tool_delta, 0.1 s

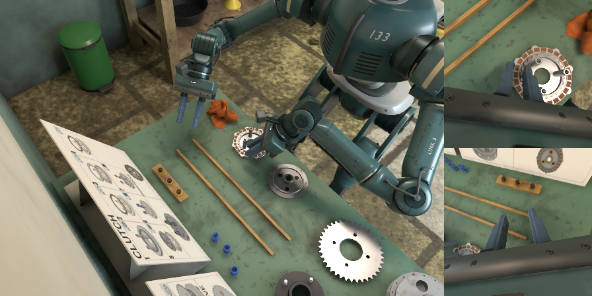R -94 771 645, -24 69 -68, -94 0 33, 34. L 84 844 601, -60 79 9, 24 8 97, 16. Base. Camera 889, 0 81 58, 100 0 0

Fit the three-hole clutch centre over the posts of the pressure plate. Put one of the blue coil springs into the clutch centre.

R531465537509505493500 L502493471499502501509 B500500500
